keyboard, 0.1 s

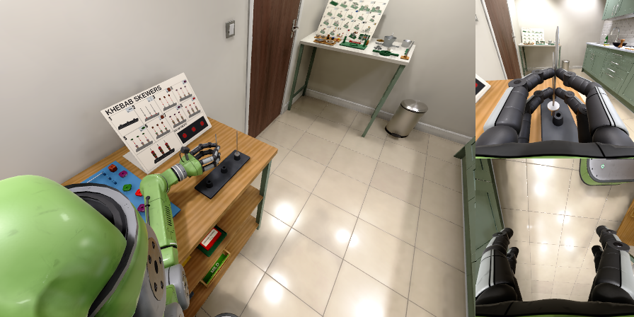R 546 747 6, 0 100 0, -88 0 48, 126, tips 18 -74 147, 18 74 147, -18 74 147, -18 -74 147. L -85 544 569, 73 2 69, 69 0 -73, 0, tips 18 8 146, 18 -8 147, -18 -9 147, -18 7 147. Base. Head 29 46. Camera 1546, 0 72 70, 100 0 0

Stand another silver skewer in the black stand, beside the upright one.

L> d3 w1
